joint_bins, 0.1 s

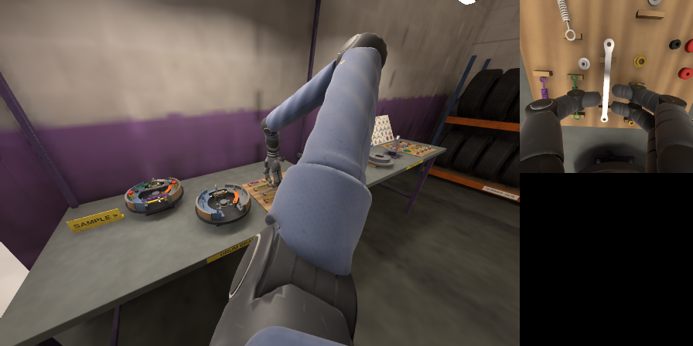R joints 25 129 -68 100 -48 28 -54, 219 -965 53, -1 0 -100, -70 72 0, 14, tips 0 -19 158, 15 17 160, -15 18 160. Torso joints 599. Base. Head -76 27. Camera 73 -99 577, 22 -86 -46, -97 -24 0

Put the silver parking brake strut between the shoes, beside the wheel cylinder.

128 126 127 128 129 126 128 27 128 127 128 128 130 128 128 128 128 128 128 128 128 128 128
